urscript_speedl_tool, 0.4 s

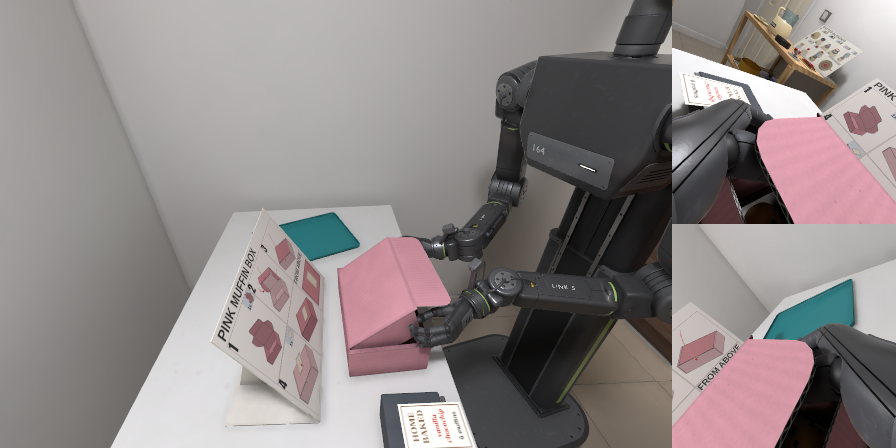R 125 522 653, -88 25 -41, -40 9 91, 2, tips 13 45 100, 18 59 105, 3 60 105, -11 57 102, -23 75 92. L 144 522 433, -93 25 26, 24 -9 97, 2, tips 13 -44 101, 18 -58 105, 3 -59 105, -10 -57 102, -23 -74 92. Base. Camera 661, -2 54 84, 100 4 0

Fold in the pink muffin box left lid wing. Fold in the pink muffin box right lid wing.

speedl(in_tool([-0.002, 0.000, 0.000, 0.00, 0.00, 0.00]), a=5) # right
rq_move(248) # right
set_thumb([-0.003, -0.017, 0.009]) # right
set_index([0.001, 0.021, 0.003]) # right
set_middle([0.000, 0.006, 0.001]) # right
set_ring([0.000, 0.004, -0.001]) # right
set_little([0.000, 0.000, 0.000]) # right
speedl(in_tool([0.000, 0.000, 0.000, 0.00, 0.00, 0.00]), a=5) # left
rq_move(246) # left
set_thumb([-0.004, 0.022, 0.010]) # left
set_index([0.002, -0.022, 0.004]) # left
set_middle([0.000, -0.006, 0.002]) # left
set_ring([0.000, -0.005, 0.000]) # left
set_little([0.000, 0.000, 0.000]) # left
set_base([0.000, 0.000, 0.000])
